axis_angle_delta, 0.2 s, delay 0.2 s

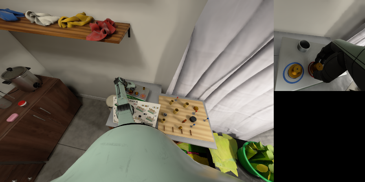R 758 42 890, 1 0 -100, 47 -88 0, 31, tips 18 31 149, 31 78 150, 7 85 150, -14 51 67. Base. Camera 104 30 1747, 60 -6 -80, -7 -100 2

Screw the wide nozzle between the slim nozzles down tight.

position: -0.1 0.0 0.0; rotation: 0.00 0.00 1.00 26.1; gripper: 4.4; thumb: 0.1 -0.6 0.0; index: 0.0 0.8 0.0; middle: 0.1 0.5 -0.1; ring: 0.1 -0.3 0.8
base: 0.0 0.0 0.0
